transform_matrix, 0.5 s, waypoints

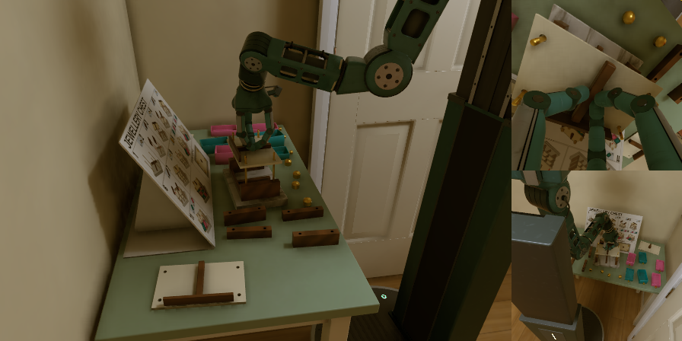R 412 -184 937, -1 9 -100, -4 100 9, 4, tips 0 -19 151, 5 3 148, -5 3 151. Base. Camera 592 627 1331, -19 -85 -49, -97 23 -1
matrix: -0.999 -0.037 -0.015 0.412 -0.039 0.995 0.090 -0.184 0.012 0.091 -0.996 0.937; gripper: 0.004; thumb: 0.000 -0.019 0.151; index: 0.005 0.003 0.148; middle: -0.005 0.003 0.151
base: 0.000 0.000 0.000

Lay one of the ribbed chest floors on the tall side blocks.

matrix: -0.999 -0.038 -0.025 0.413 -0.040 0.996 0.080 -0.184 0.022 0.081 -0.997 0.886; gripper: 0.024; thumb: 0.001 0.008 0.135; index: -0.018 -0.011 0.128; middle: 0.018 -0.016 0.130
